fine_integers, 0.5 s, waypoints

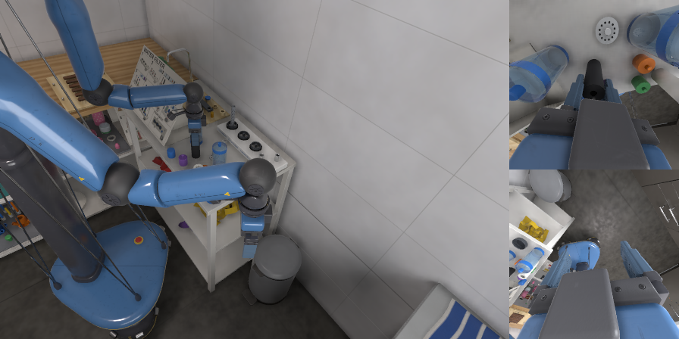R 591 -300 270, 0 0 -100, 0 -100 0, 94. L 398 257 97, 0 0 -100, 12 -99 0, 38. Base. Camera 523 -698 931, 10 69 -72, 99 -4 11
59135,-29981,26972,31415,0,-6,9400,39773,25669,9680,31346,1889,-65,3823,0,0,0

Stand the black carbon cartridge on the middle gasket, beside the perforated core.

59147,-29984,26964,31415,-1,-4,9400,40236,25889,10851,31346,1891,-50,2399,8,-12,-2
